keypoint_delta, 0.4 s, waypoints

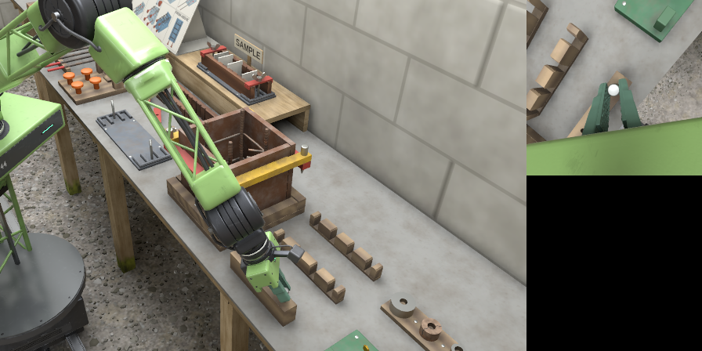R 90 883 739, 47 88 -3, -6 0 -100, 16. Base. Camera 950, 3 61 79, 100 -5 0

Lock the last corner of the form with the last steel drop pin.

R500350501499500483501500516 B500500500
